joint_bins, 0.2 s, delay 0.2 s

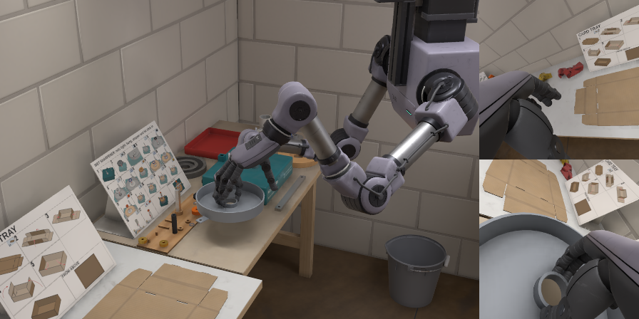R joints 18 4 83 23 -69 -32, 569 -243 124, 0 0 -100, 87 50 0, 41, tips 15 14 124, 23 71 125, 5 69 125, -12 41 58, -27 39 53. L joints 54 27 96 28 -112 3, 592 425 527, 0 0 -100, -100 0 0, 96, tips 15 12 123, 26 -105 124, 5 -106 125, -16 -106 122, -40 -102 103. Torso joints 663. Base. Camera 759 1688 1202, -11 -90 -43, -99 12 -1

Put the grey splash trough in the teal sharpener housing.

121 154 151 151 116 141 70 128 128 128 128 128 128 128 128 128 128 129 127 128 128 128 128 128 128 128 128 128 255 128 128 128 128 128 128 128 128 128 128 128 128 128 128 128 128 128 128 128
